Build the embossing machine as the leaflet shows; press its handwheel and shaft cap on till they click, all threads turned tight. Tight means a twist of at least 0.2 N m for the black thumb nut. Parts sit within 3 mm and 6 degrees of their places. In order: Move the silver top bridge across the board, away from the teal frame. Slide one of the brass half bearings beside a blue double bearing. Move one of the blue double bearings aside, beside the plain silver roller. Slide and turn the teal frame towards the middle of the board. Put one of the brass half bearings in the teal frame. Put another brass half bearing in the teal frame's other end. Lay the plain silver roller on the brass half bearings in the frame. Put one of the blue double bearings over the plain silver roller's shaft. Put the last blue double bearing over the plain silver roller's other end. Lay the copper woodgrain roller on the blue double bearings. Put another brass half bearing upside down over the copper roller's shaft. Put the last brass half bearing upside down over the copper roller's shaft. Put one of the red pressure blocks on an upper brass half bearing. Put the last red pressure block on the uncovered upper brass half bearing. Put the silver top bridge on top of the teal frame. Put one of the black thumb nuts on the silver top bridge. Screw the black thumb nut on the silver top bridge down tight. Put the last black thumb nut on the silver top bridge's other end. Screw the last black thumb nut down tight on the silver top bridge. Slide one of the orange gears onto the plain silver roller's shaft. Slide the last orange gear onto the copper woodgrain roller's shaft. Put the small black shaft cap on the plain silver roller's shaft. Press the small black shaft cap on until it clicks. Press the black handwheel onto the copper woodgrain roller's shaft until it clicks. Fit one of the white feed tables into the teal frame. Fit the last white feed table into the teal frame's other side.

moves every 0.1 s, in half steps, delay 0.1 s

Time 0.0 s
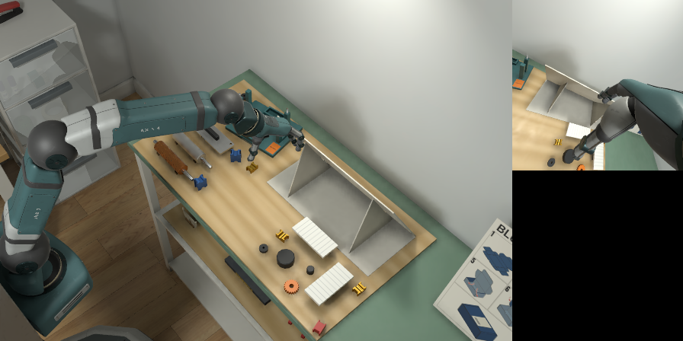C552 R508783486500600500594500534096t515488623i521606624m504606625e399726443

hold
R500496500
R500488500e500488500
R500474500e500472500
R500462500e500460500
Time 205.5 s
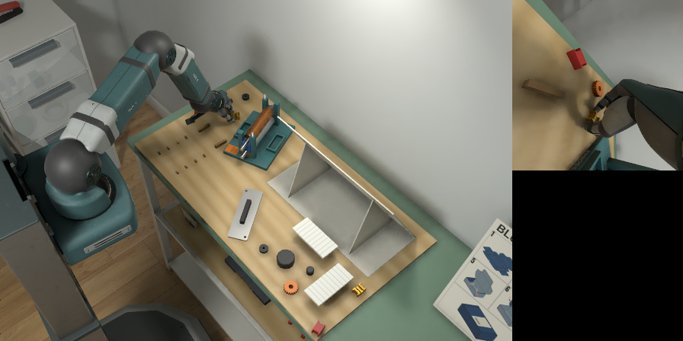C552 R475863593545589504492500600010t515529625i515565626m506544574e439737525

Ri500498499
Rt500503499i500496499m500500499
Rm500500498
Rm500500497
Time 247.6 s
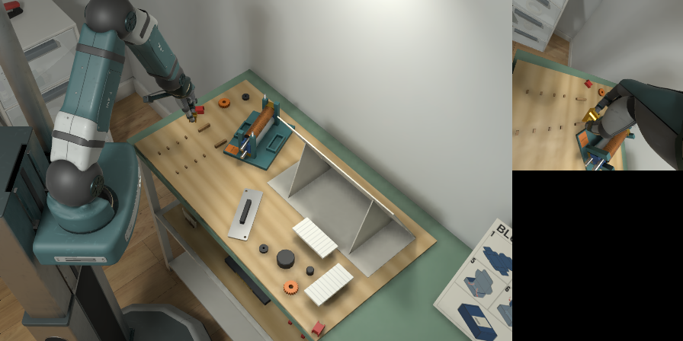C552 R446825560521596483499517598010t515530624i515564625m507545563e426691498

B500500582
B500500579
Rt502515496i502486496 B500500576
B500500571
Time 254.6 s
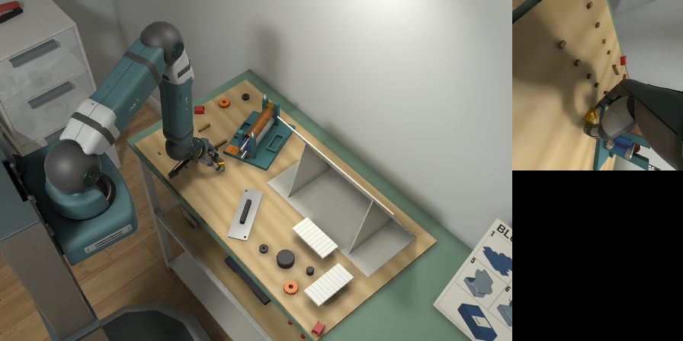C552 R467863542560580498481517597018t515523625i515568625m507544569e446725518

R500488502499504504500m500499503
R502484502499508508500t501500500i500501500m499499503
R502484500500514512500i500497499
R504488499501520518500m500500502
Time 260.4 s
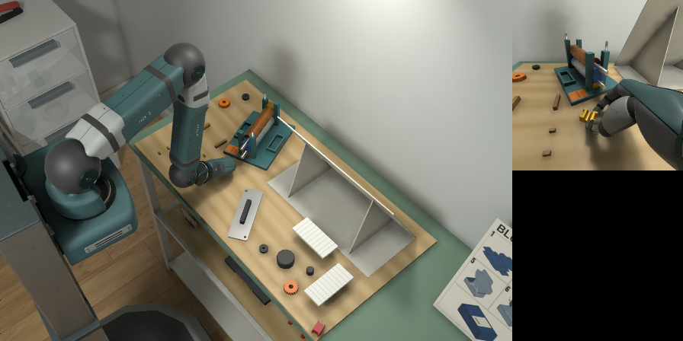C552 R469863539490580558599500517007t515531624i515564625m507543573e457736512

hold
R498502498510506500500
R497504496523514502500
R497506494531518503500
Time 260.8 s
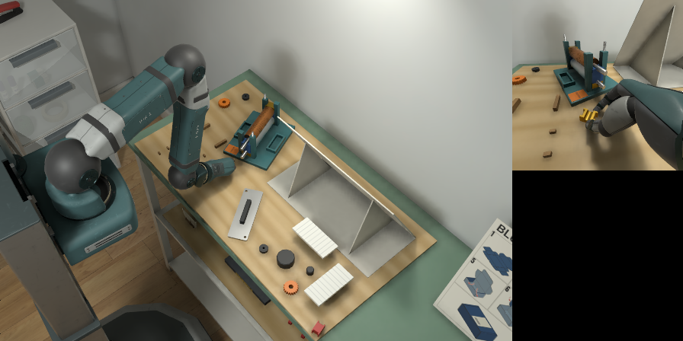C552 R469863539491577563599500514007t515532624i515565625m507543571e457737512

R499506494533518503500
R499506494533516503500
R499504496531512503500
R500504498518508501500
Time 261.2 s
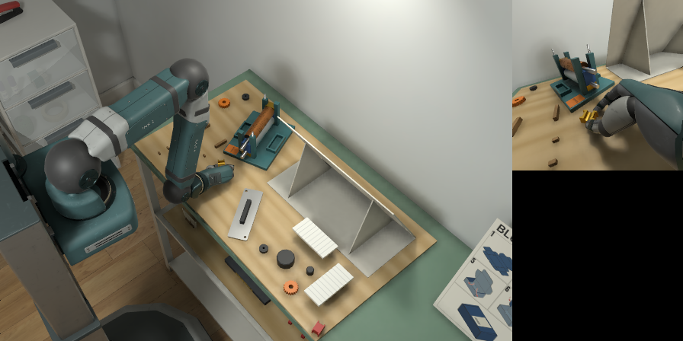C552 R469864538498561579600500503007t515532624i515565625m507543571e458748513

R500502498
R500500498502500500500
hold
R500500500
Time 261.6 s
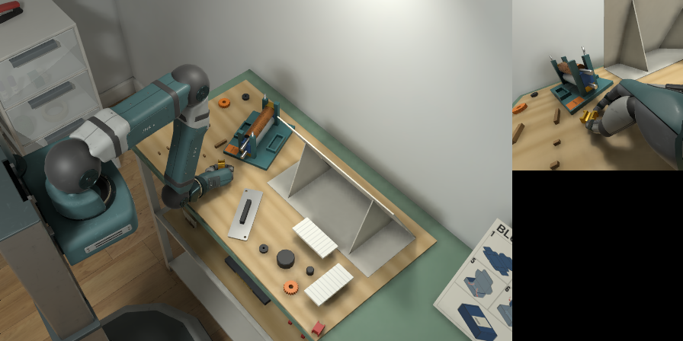C552 R469864538500556583600500500007t515532624i515565625m507543571e458753513

Rt500504499i501496499m500500499
Rt500509498i501491498m500501498
Rt501515496i502486496m500500497
Rt501516495i502485495m500500497
Rm500500497
Rm500500497
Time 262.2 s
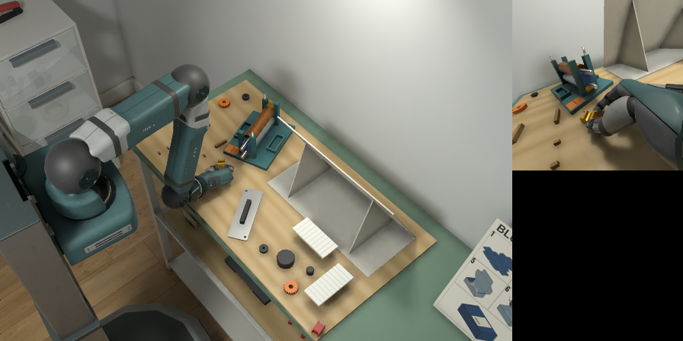C552 R469864538500556583600500500005t515533624i515563625m507544568e458753513

Rm500500497
Rm500500497
R500496500
R500492500498500500500
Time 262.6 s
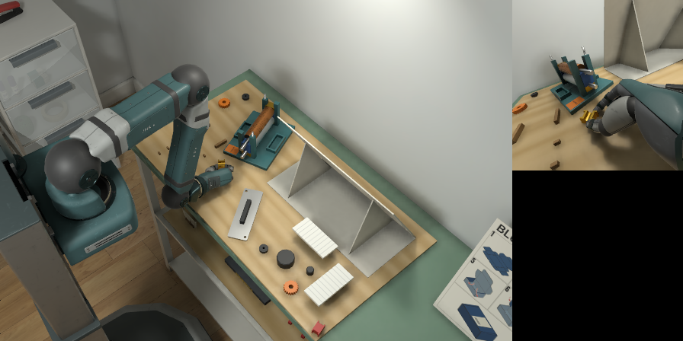C552 R469864538500556583600500500005t515533624i515563625m507544564e458753513

R500488502486494498500m500501499
R503486504473490498500
R503486504467486497500
R501486504467484497500
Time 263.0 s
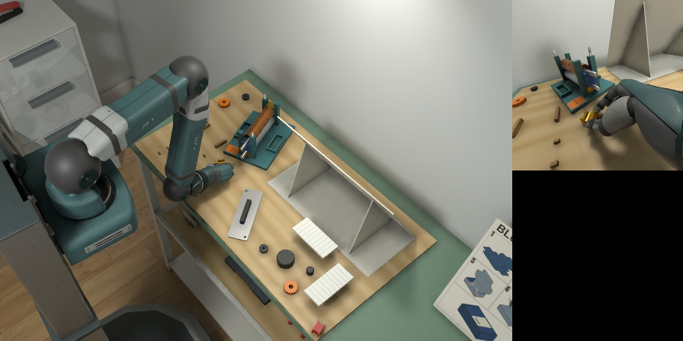C552 R469862538496566575600500505006t515533624i515563625m507545563e458746513

R501488504467482497500
R501488506469480497500
R501490506471480495500
R501492506473478494500
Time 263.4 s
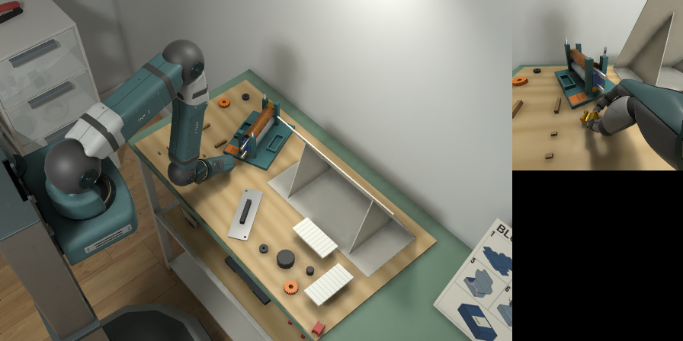C552 R469860539489581557598500518006t515533624i515563625m507545563e457733512

R501492504472478492500
R501492506474476492500
R501494506476474492500
R501494506478474489500
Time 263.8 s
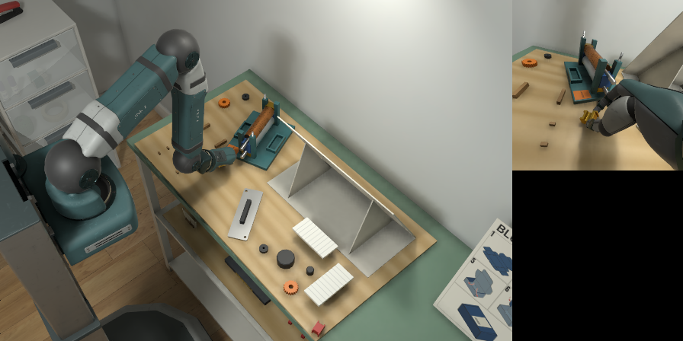C552 R469859539486591538594500535006t515533624i515563625m507545563e455725511

R501494504478474489500
R499494504480472489500
R499496504480472489500
R499496504482472489500
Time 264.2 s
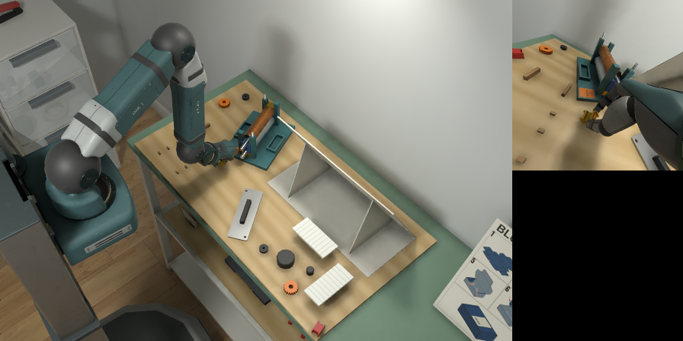C552 R469858539488597521585500553006t515533624i515563625m507545563e453720510

R499496504484472487500
R496498503484470487500
R496498503486470486500
R497498505488470486500
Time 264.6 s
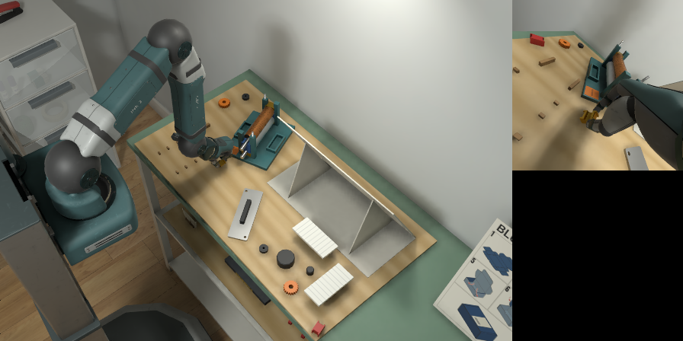C552 R469858539494600506572500570006t515533624i515563625m507545563e452718510

R497498505488472486500
R496498503487470484500
R496498503489470484500
R496498501489470484500
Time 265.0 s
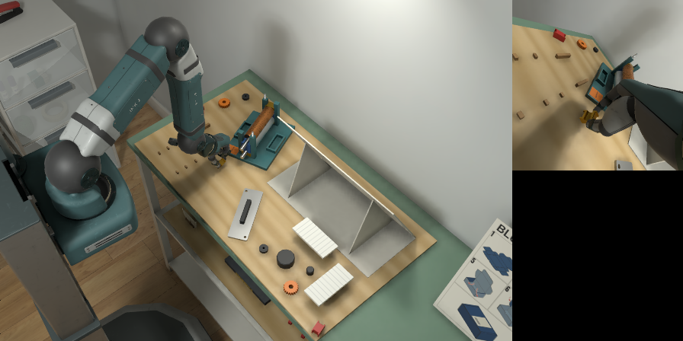C552 R469858539505600496555500583006t515533624i515563625m507545563e450717511

R496500501491472481500
R496500501493472481500
R496500501493472481500
R496500501492472479500
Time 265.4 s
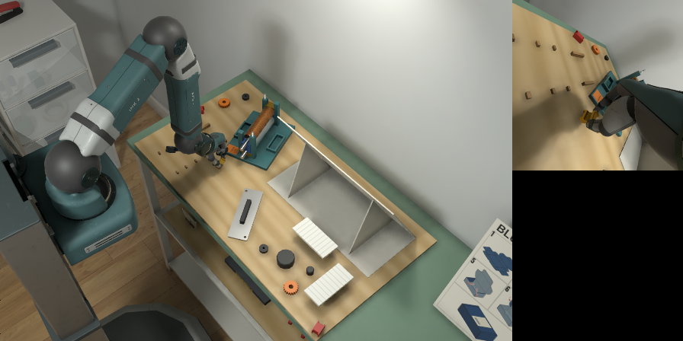C552 R469857540520598493536500593006t515533624i515563625m507545563e449717512

R494502499494472479500
R494502499494472479500
R494504499496472476500
R496504499496474474500
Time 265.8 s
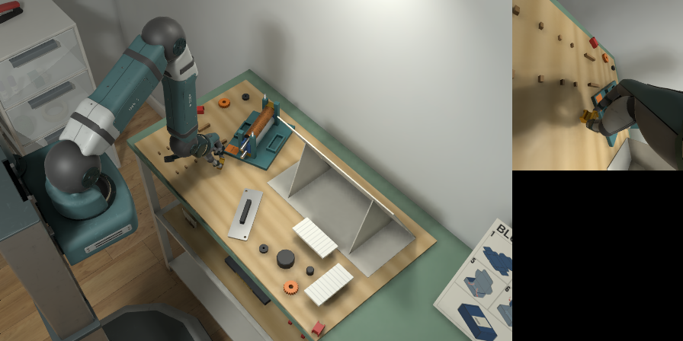C552 R468858540537593494517500599006t515533624i515563625m507545563e448719514

R495504497498476474500t503515495
R495502497500476474500
R495504497502476473500
R495504497501478471500
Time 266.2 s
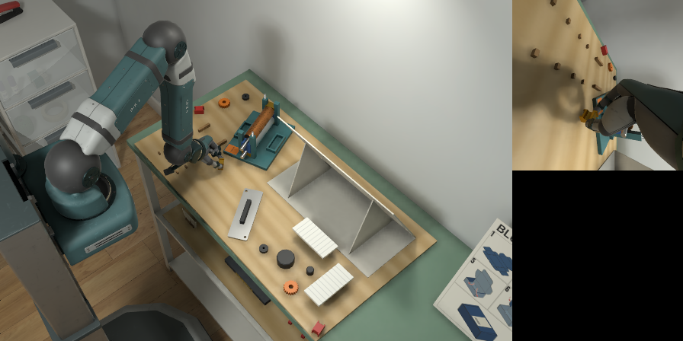C552 R468858539554584501498500600006t517533624i515563625m507545563e448723516

R495504497503480471500
R495502497503480471500
R497504496505482469500
R497504496507484468500t500515495
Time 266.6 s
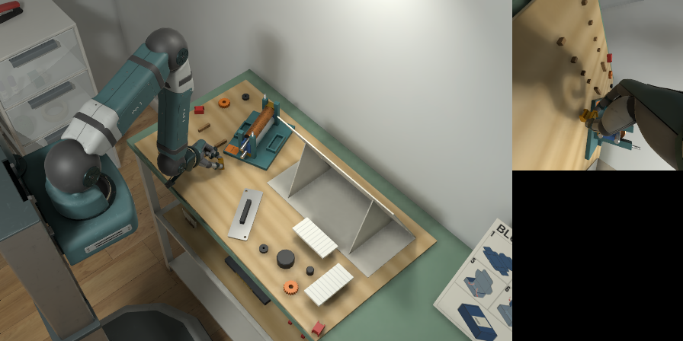C552 R468858539570571512483500599006t517533624i515563625m507545563e447730518

R498502498505490481500
hold
R500500498
R500500498500500500500
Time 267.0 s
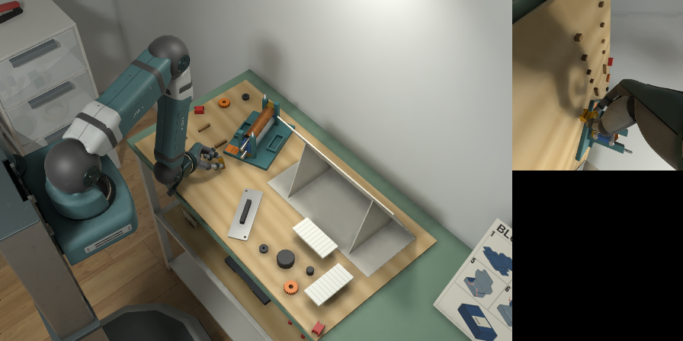C552 R468858539577562518478500597006t517533624i515563625m507545563e448737520

Rt499513496i502487496
R500504500t499511497i502489497
R500508500t499509497i502491497
R496506499497502509500t500508498i501492498
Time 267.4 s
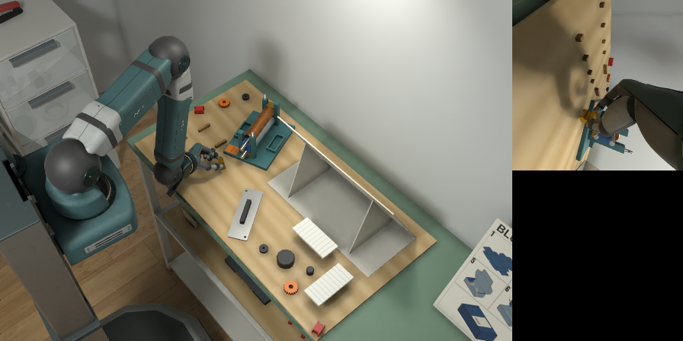C552 R468859539577562518478500597006t515533624i515564625m507545563e448737520

R492502499497506517500t500507498i501493498
R492500499496510523500
R492500501494514527500t501507498
R494502503495518531500i501494499m500500501
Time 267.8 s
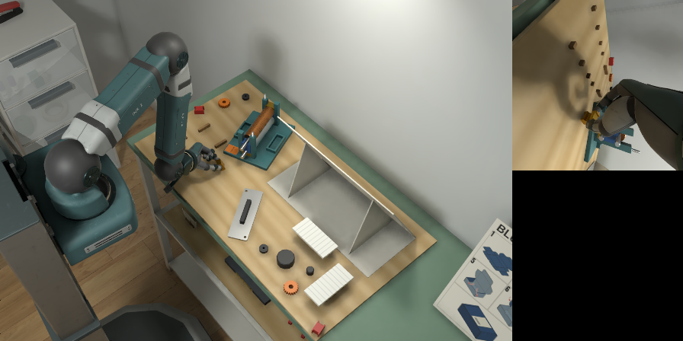C552 R466860539569571512483500599007t515532624i515564625m507545563e447734520

R494502503495520533500t501506498
R496502503498518527500i501495499m500500502
R498504502499514520500t501506499
R500504502499514516500
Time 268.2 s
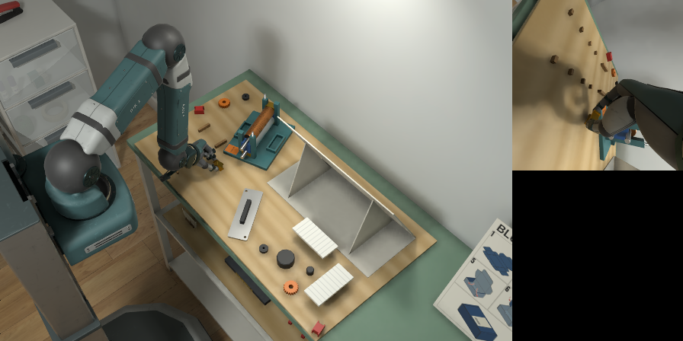C552 R464861539554584503496500600007t515532624i516564625m507545564e446727518

R500502502499514516500i500495499
R500502502501514516500
R500502502500514514500m499500501
R500502502500514514500
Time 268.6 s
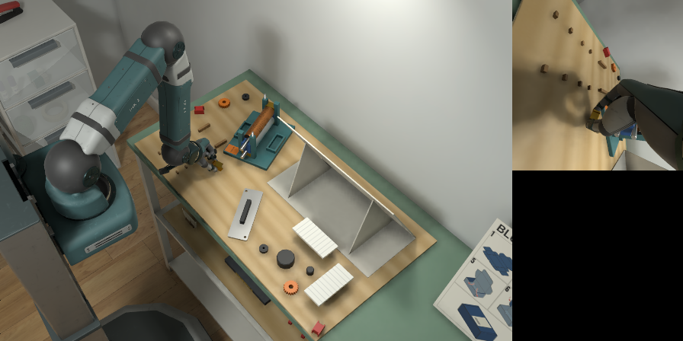C552 R464861539544590498506500600007t515533625i515564625m507545565e446725517

R500504502500516514500
R502504502502516514500
R502502500502516514500
R502502500502516514500
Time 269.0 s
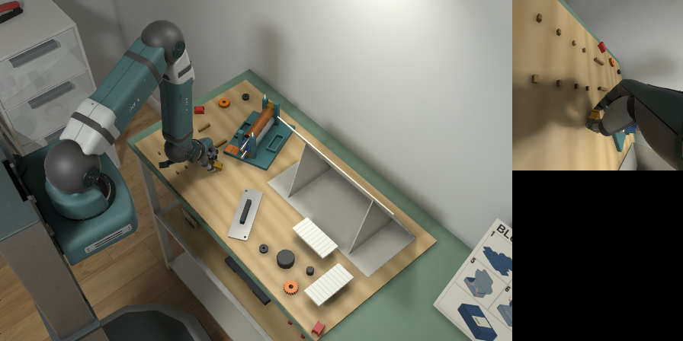C552 R463862539534594494517500599007t515533625i515564625m506545566e447723517

R500502500502516514500
R500502500504516513500
R502502500504516513500
R502502500504516512500
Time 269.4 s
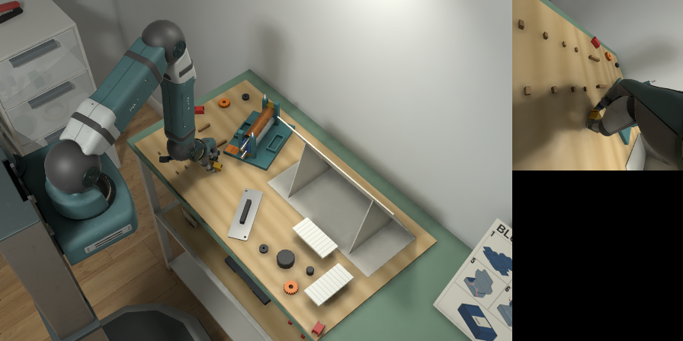C552 R463863539524597493529500596007t515533625i515565626m506545566e447723516

R502502502504516512500
hold
hold
R500500500
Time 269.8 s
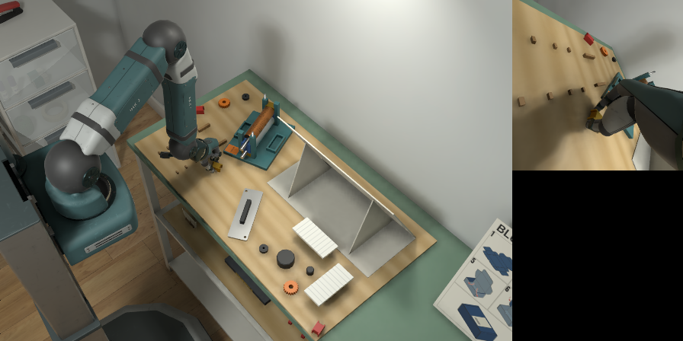C552 R463863539517598493537500593007t515533625i515565626m506545566e448722515

hold
Rt501503499i501496499
Rt500501500i500498500
Rt500499500i500501500
Rt500497500i500503500
Rt500495500i500505500
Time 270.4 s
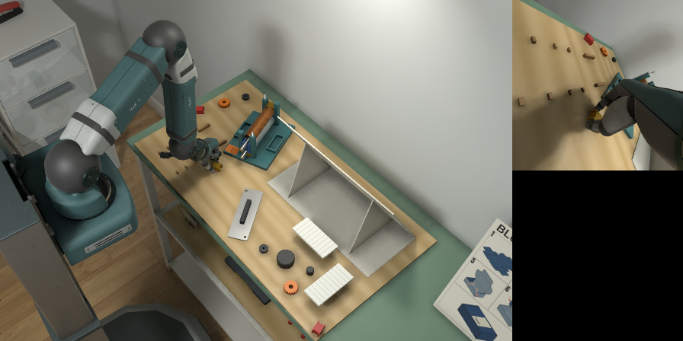C552 R463863539517598493537500593008t515532625i515565626m506545566e448722515

Rt500496500
hold
Ri500502500
Rt500495500i499504500m500500502
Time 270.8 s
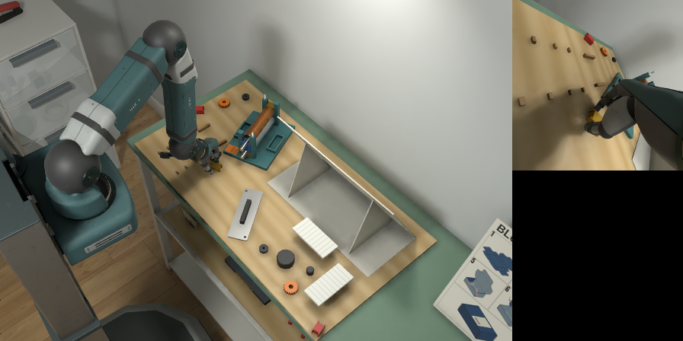C552 R463863539517598493537500593015t515527625i515569626m506545566e448722515

R500492500m500498504
R500486500t500497500i500502500m500499505
R502482500500496498500i500498500m500500505
R502484498497492494500
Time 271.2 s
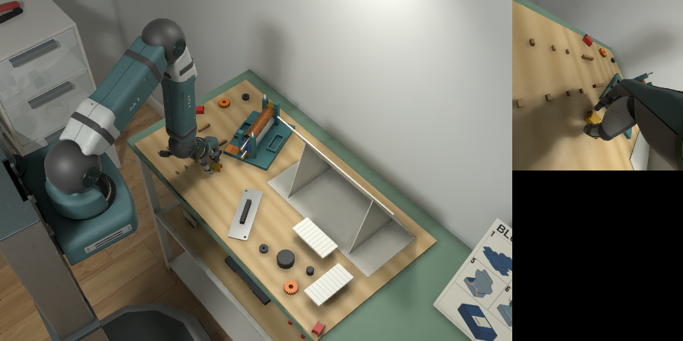C552 R463861540517598493537500593020t515523625i515573626m506543570e447721515

R500488498497490492500m500500502
R500492500497490492500m500500502
hold
R500500500500498498500
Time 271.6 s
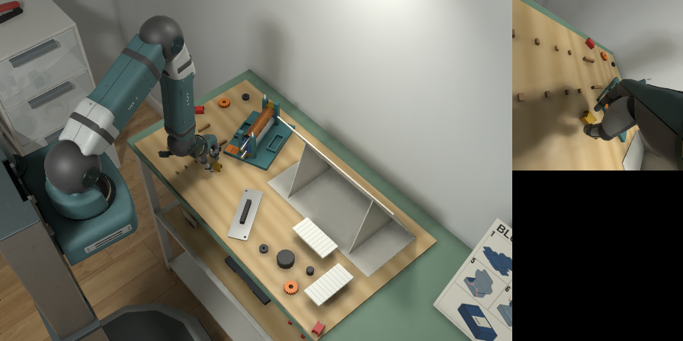C552 R464859539522597493530500595019t515523625i515571626m506543573e447719514

hold
hold
hold
R500508500
R502516500500502502500
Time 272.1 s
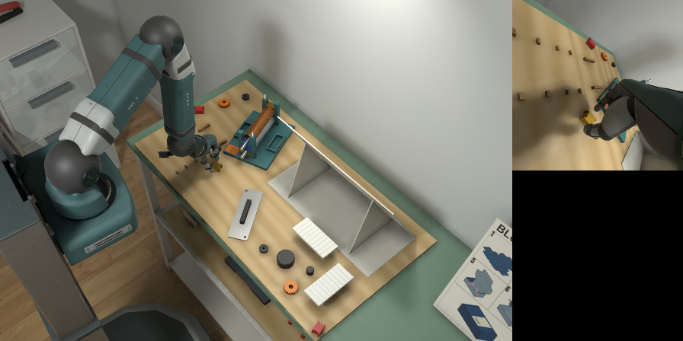C552 R463859539523597493530500595019t515523625i515571626m506543574e447719514

R502520500500504502500
R500518500500504502500
R500512500
hold
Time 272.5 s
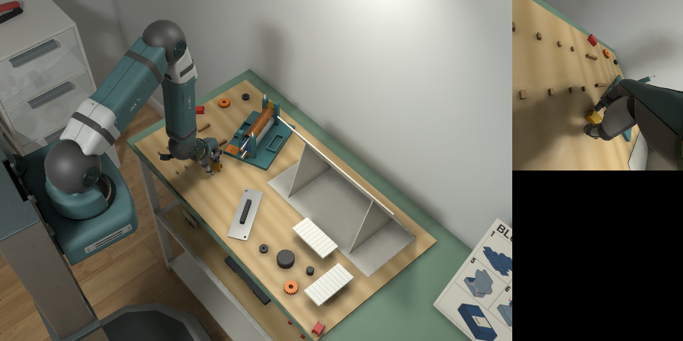C552 R464863539521597493532500595019t515523625i515571626m506543574e448722515

R500500500500500500500
Rt500506500i500494500
hold
Rt500506500i500493500
Rt500505500i500493500
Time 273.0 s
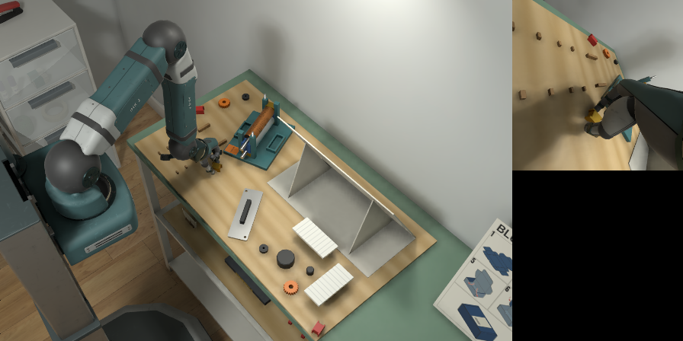C552 R464863539521597493532500595013t515527625i515568626m506543574e448723516

Rt500505500i501492500
Rt500505499i501491499
Rt500504499i501493498
Rm500500498
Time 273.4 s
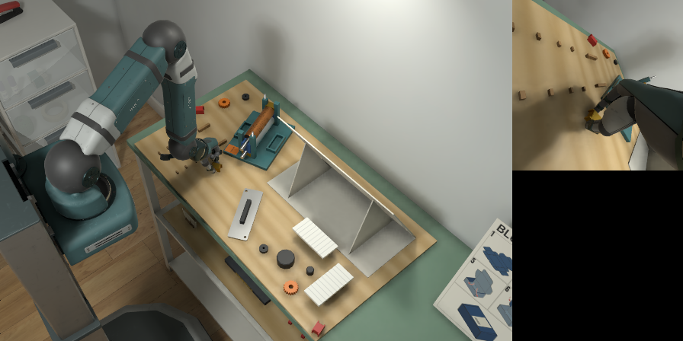C552 R464863540521597493532500595007t515531625i515564627m506544574e448723516

Rm500500497
hold
hold
R502502500503508506500
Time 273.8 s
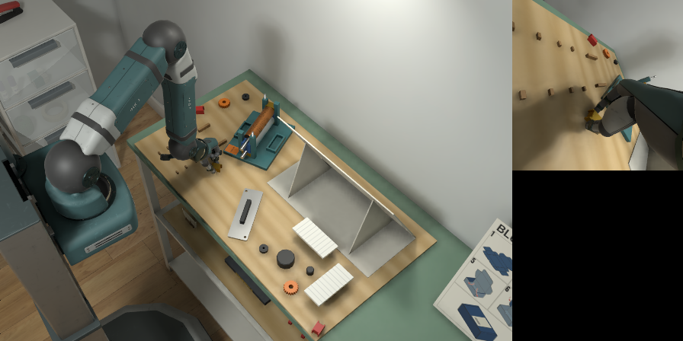C552 R464863539521597493532500595008t515531625i515563626m506544571e448723516

R502502500504514510500
R502502500501512508500
hold
hold
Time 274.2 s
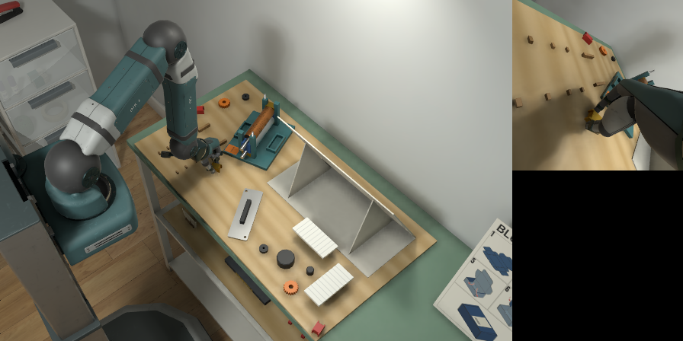C552 R464863540516599493538500592008t514531625i515562626m506544571e448722515

R502502498500500500500t502506498m500500499
Rt502511497i502489497m500500498
Rt502516495i502484495m500500497
Rt502517495i503482494m500500497
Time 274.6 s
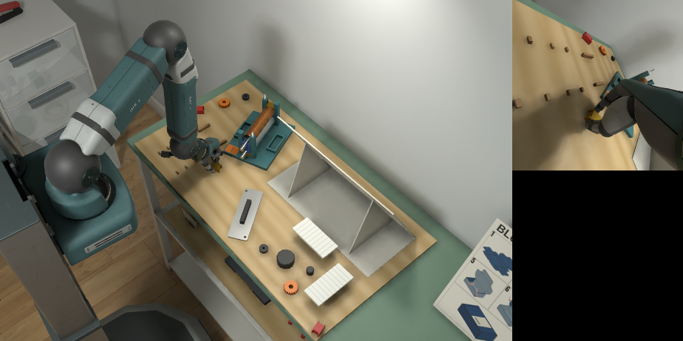C552 R464863540516599493538500592007t515531624i515562626m506544570e448722515

Rm500500497
Rm500500497
Rm500500497
R500490500
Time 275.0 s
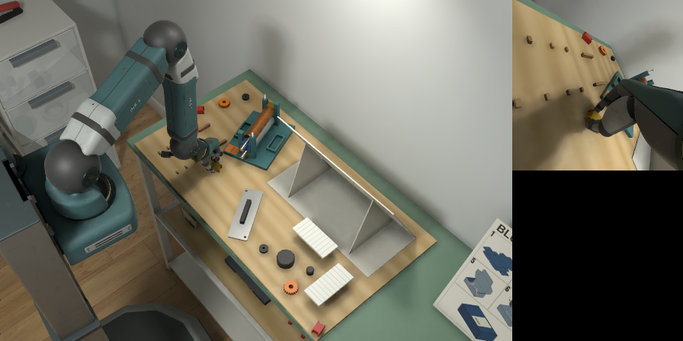C552 R464863540516599494538500592006t516532624i515562626m506544566e448722515

R502474500m500501497
R507452503t501514496i502485495
R511436502500502500500t500509497i501489497
R515422506t501511497i502488497
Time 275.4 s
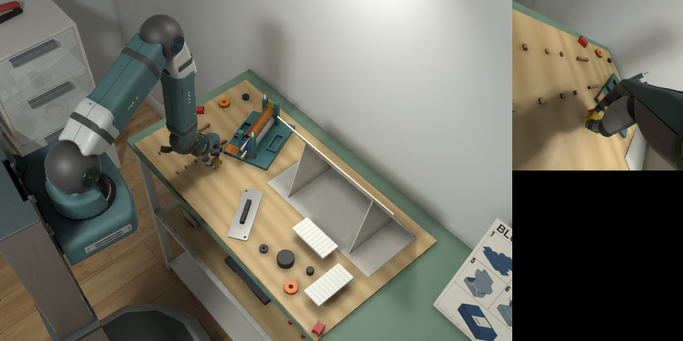C552 R464856540516599493539500592007t515532625i515562626m506545563e447717513

R518412509500502500500t501513496i502486496
R524408512500504500500t501515495i502485495
R531410513t502517495i503483494
R541426517498506500500
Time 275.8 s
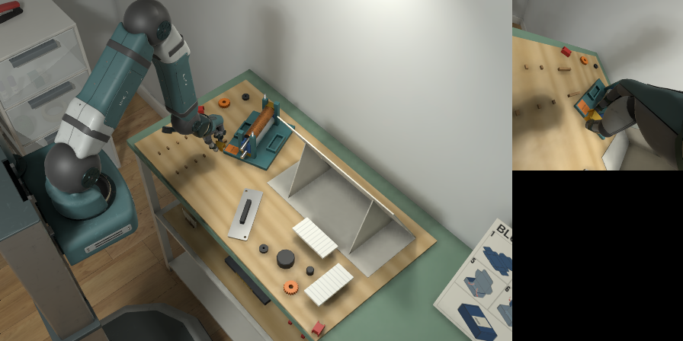C552 R469838542516599493541500591007t515532624i515562626m506545563e443701505

R553444524498506500500i503483494
R564466530500508500500
R568484531500508500500
R559500525500508500500
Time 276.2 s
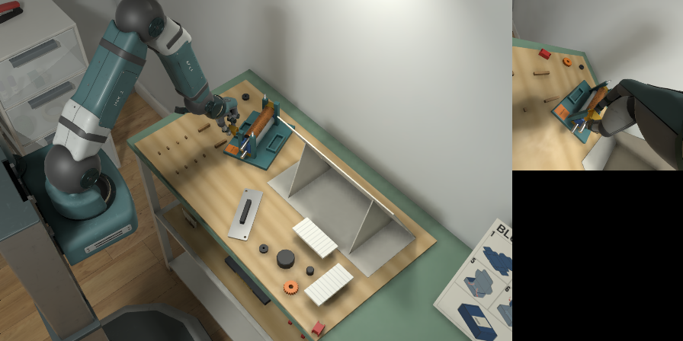C552 R480828547515599492545500589007t516531625i516561626m506545563e441693499

R545506517
R526508510
R511508502
R502506500
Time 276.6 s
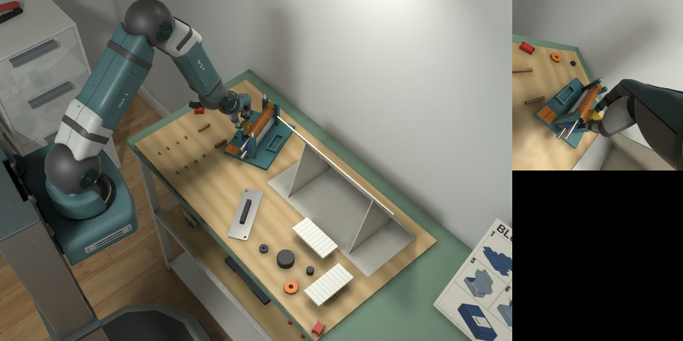C552 R488829551515599491548501588007t516531625i516561626m506545563e445696499

Rt501512496i501488496
Rt501508498i501492498
Rt501509498
hold
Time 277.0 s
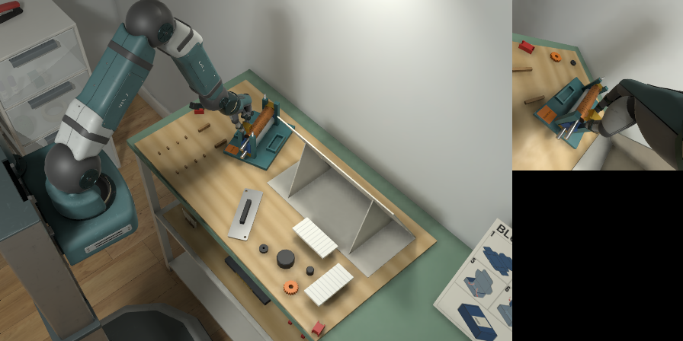C552 R488829550515599491547500588008t516531625i515562626m506545563e445697500

Rm500500501
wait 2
R502504500
R502510500502500498500
R502514498503498495500
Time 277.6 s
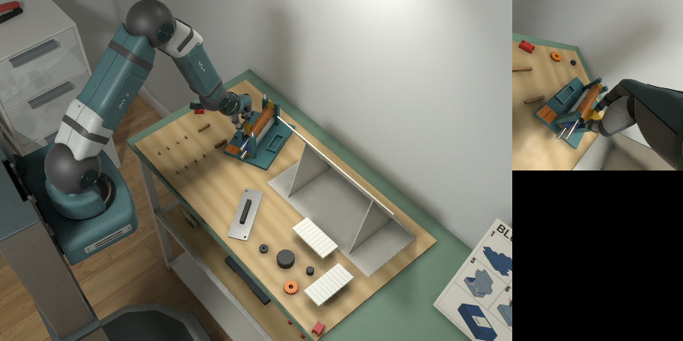C552 R488830550515599492548500588007t516531625i516562626m506545564e445697500

R500518498
R500518500
R500516500
R500510500
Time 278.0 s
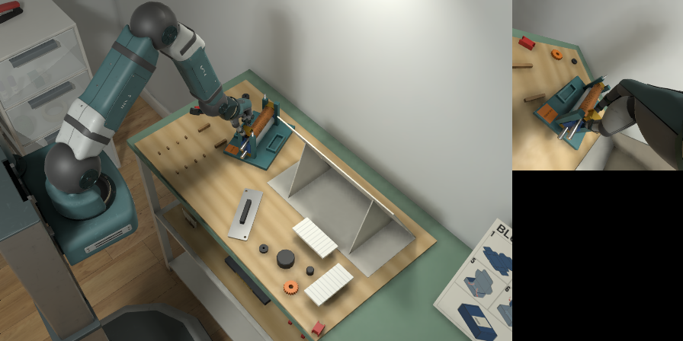C552 R488834550517598493547498588007t516531625i516562626m506545564e447700501

R500506500
hold
R502502502
R500500500
